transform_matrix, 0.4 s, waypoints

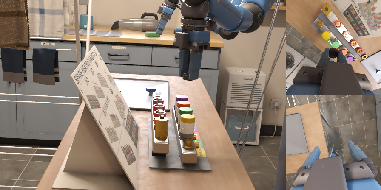R 518 -323 1073, 34 0 -94, 0 -100 0, 94. L 458 680 1079, 2 3 -100, 60 -80 -1, 30. Base. Camera 581 1864 1338, 0 -96 -27, -100 -1 5
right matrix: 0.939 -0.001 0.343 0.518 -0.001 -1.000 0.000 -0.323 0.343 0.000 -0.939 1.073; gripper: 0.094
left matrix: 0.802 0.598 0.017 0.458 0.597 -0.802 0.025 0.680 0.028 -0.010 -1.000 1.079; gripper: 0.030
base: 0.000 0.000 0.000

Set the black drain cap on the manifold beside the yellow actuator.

right matrix: 0.940 -0.001 0.342 0.518 -0.001 -1.000 0.000 -0.323 0.342 0.000 -0.940 1.073
left matrix: 0.760 0.649 -0.006 0.453 0.649 -0.760 -0.003 0.700 -0.006 -0.001 -1.000 1.080; gripper: 0.000
base: 0.000 0.002 0.000
